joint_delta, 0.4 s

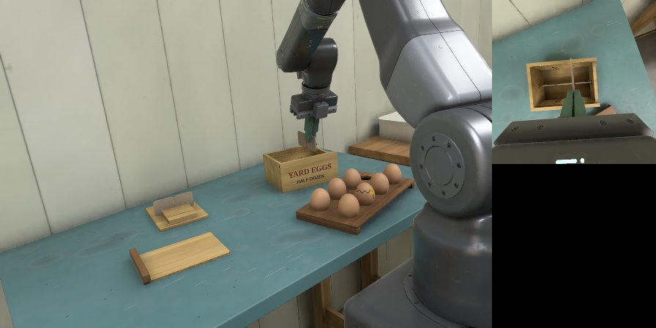R joints 21 47 75 2 40 -6, 625 -278 126, 30 -8 -95, -28 -96 0, 1. Torso joints 515. Base. Camera -143 460 405, 79 -53 -30, -59 -80 -11

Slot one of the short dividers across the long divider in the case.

R500514509501477499499 B500500500
